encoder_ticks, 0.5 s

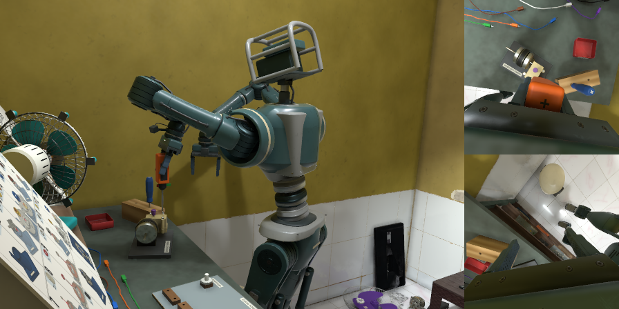R joints 120 19 -128 106 -67 58 -50, 422 -78 1037, 1 1 -100, -86 -50 -1, 95. L joints 123 40 -120 122 -87 85 -44, 405 207 1102, 19 30 -94, 86 -50 1, 42. Torso joints 482. Base. Camera -603 1240 1440, 55 -81 -19, -83 -56 3
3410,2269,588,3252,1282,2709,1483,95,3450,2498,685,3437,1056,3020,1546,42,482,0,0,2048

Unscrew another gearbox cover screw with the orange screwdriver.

3408,2268,589,3246,1285,2712,1478,95,3436,2498,674,3436,1045,3007,1548,32,481,0,0,2048
